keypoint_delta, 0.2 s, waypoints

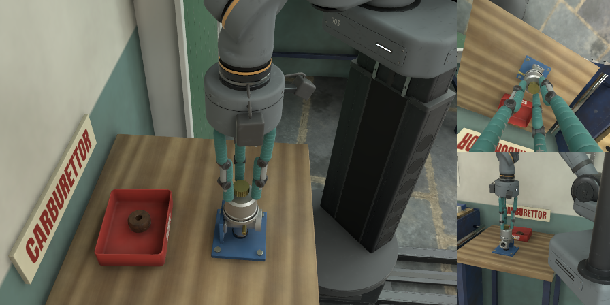R 18 492 449, 0 100 -1, 91 0 -42, 34. Base. Camera 619, 0 68 73, 100 0 0

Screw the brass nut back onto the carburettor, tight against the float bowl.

R499500500497500475507500526 B500500500
